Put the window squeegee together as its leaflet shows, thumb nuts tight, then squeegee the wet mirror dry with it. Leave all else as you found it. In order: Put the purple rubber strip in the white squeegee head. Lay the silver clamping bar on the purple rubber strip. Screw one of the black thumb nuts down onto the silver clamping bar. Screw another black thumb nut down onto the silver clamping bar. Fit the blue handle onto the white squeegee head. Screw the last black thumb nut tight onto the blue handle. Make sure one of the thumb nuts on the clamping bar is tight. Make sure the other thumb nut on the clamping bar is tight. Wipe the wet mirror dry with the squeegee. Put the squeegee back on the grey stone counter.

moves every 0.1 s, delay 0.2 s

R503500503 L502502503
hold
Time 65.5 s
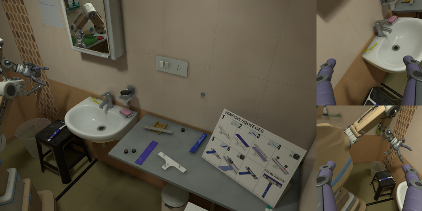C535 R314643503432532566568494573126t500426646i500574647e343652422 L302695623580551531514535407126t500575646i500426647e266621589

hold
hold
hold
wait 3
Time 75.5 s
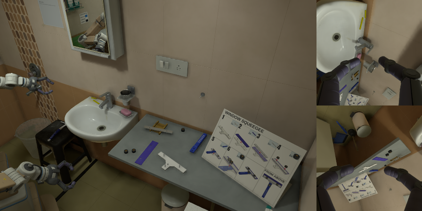C535 R400731441557566548468464587054t500464634i500535634e349652358 L318701597566551555508422562035t500526646i500475646e212692585

Le513506499 B524459575
L510498499 B525454579
L500497495500501500500 B525451583
L497498494 B525452583
B525454581
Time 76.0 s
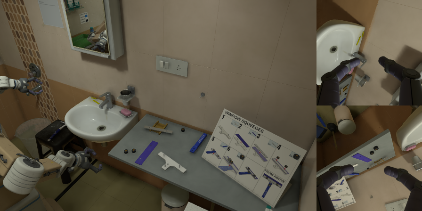C535 R426732468542565563445463575054t500464634i500535634e400651377 L303700595548551571492422562035t500526646i500475646e211694560

B525453582
B524454580
L500498499 B523457576
B523458574
B521460569
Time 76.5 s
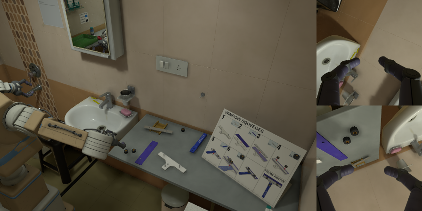C535 R445731508520565573424463554054t500464634i500535634e449651413 L290700589524551582473422556035t500526646i500475646e213694528

B520463564
B518466559
B516470553
B514472549
B512477541
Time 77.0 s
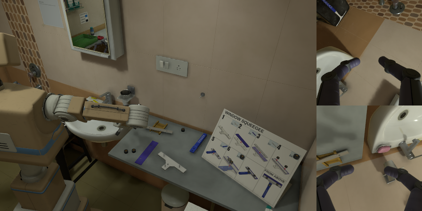C535 R452731544501565576413463533054t500464634i500535634e480651454 L281700583502551586460422547035t500526646i500475646e222694504

B510480534
B508484527
B505490518
B503494510
hold
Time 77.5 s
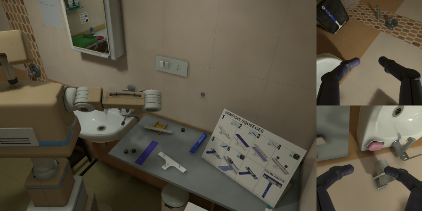C535 R451731566489565575409463519054t500464634i500535634e492651481 L276700578489551585453422541035t500526646i500475646e230694492

hold
hold
hold
R504501491493501500500
R509504481486502500500
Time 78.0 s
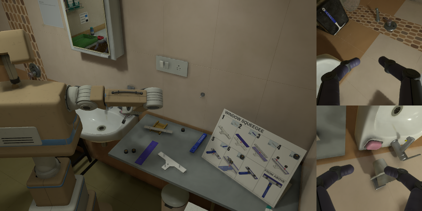C535 R451731568488565575409463517054t500464634i500535634e493651484 L275700577488551585452422540035t500526646i500475646e231694490

R514507472484502499500
R518510464483502499500
R521512459483502499500
R523514457484502499500
R523516456484502499500
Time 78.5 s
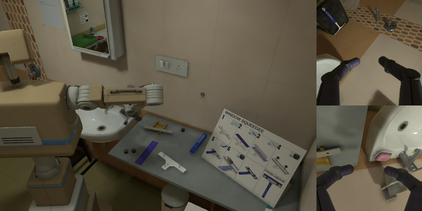C535 R457735556491580559409469528054t500464634i500535634e494644481 L275700578488551585452422540035t500526646i500475646e231694490

R524517455483502498500
R523517455483502498500
R522518455483503498500
R522520457484503498500
R522522459484503498500
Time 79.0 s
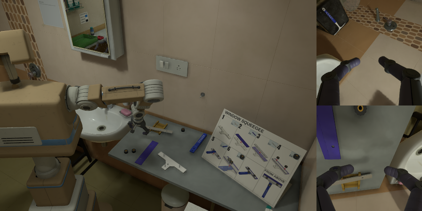C535 R470745532495595532410482540054t500464634i500535634e494637477 L275700578488551585452422540035t500526646i500475646e231694490

R518525466484503498500
R512524475485502498500
R506515486490501498500
R501504495
hold
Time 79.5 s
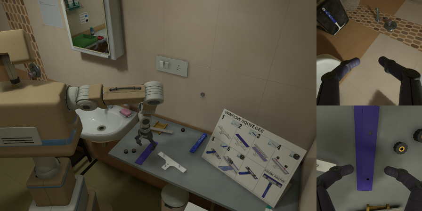C535 R481758512499600503412497547054t500464634i500535634e494642480 L275700578488551585452422540035t500526646i500475646e231694490

hold
hold
hold
R500498499
R501497498
R501496497
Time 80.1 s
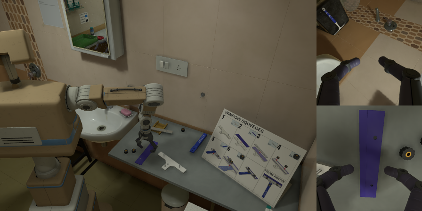C535 R481760510500600500412500548054t500464634i500535634e494644481 L275700578488551585452422540035t500526646i500475646e231694490

hold
hold
R499500500i500499498
R498508501t500503498i500499500
R497516502t500505499i500493498
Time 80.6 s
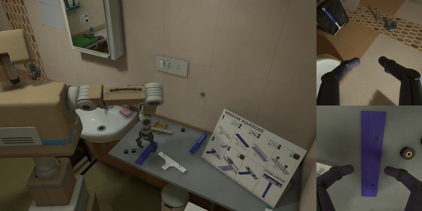C535 R482759510500600500412500548054t500464634i500535634e494643480 L275700578488551585452422540035t500526646i500475646e231694490

R498513501t500502498i500499497
R499506500t500501500i500497499
R499504499t500505498i500492497
R499505499t500500499i500499499
R499505499t500498498i500503499
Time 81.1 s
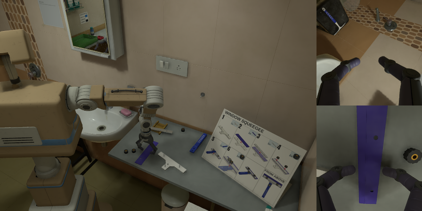C535 R482765511500600500412500548047t500468632i500531631e494649482 L275700578488551585452422540035t500526646i500475646e231694490

R499503499t500497499
Ri500504501
hold
hold
hold
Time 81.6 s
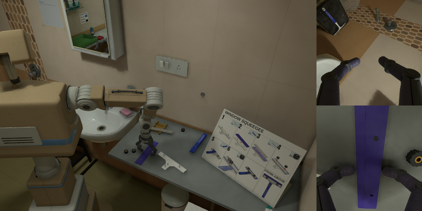C535 R481767511500600500412500548048t500467630i500532631e494651483 L275700578488551585452422540035t500526646i500475646e231694490

hold
hold
R500498498
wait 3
Rt500504500i500495499
hold
hold
Rt500506500i500495500
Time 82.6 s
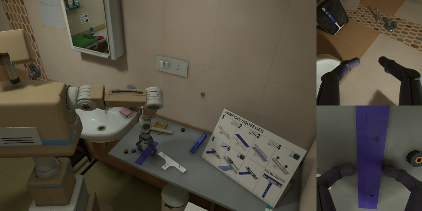C535 R482767511500600500412500548044t500469630i500530631e494650483 L275700578488551585452422540035t500526646i500475646e231694490

Ri500495500
R499499499t500502499i500498499
Rt500503498i500493497
R499499499t500505497i500490496
hold
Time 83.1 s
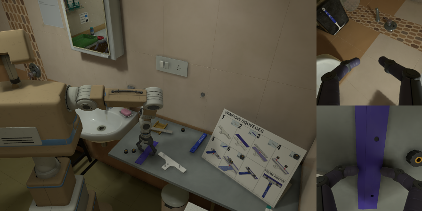C535 R481767511500600500412500548037t500473630i500527630e494650483 L275700578488551585452422540035t500526646i500475646e231694490

Rt500506498i500493498
Rt500505499i500495499
Rt500505499
Rt500503500i500497500
R499495499t500501501i500499501
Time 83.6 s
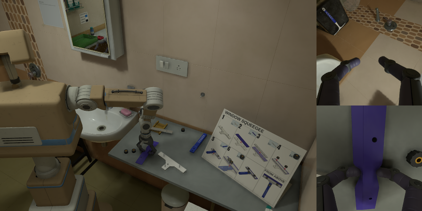C535 R481767511500600500412500548023t500479628i500519628e494651483 L275700578488551585452422540035t500526646i500475646e231694490

R500489499
R502483498
R504479497i500499500
R506477497500496500500
R510477496500488500500i500499500
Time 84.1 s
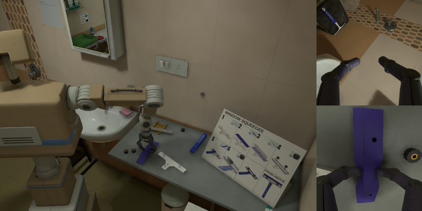C535 R482762510500600500412500548024t500480630i500520630e494647482 L275700578488551585452422540035t500526646i500474646e231694490

R514479495500483500500t500501500
R516481493500481500500t500500501i500499499
R519484492500481500500
R521486492500481500500t500501499
R521488492500482500500t500501499
